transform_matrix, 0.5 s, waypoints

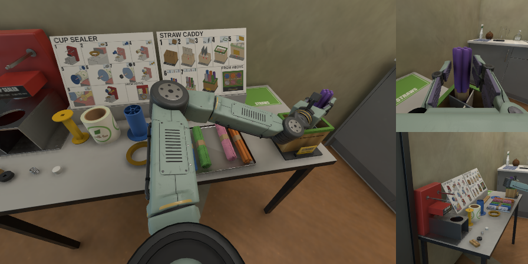R 644 -553 205, 49 -87 1, -87 -49 0, 46. Base. Camera 235 -14 550, 69 -12 -72, -17 -98 0
matrix: -0.001 -0.871 0.492 0.644 0.007 -0.492 -0.871 -0.553 1.000 0.003 0.007 0.205; gripper: 0.046
base: 0.000 0.000 0.000

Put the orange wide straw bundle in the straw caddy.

matrix: 0.023 -0.867 0.498 0.632 -0.011 -0.499 -0.867 -0.519 1.000 0.014 -0.021 0.206
